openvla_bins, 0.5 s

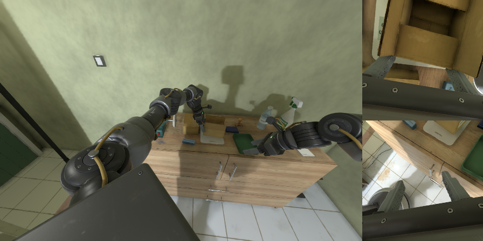R 319 123 553, -40 36 84, 75 -39 53, 72. L 169 39 889, 41 77 48, -20 59 -78, 97. Camera 1438, 0 -81 -59

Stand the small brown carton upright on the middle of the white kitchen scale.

128 128 128 128 128 128 168 128 146 143 127 127 127 213
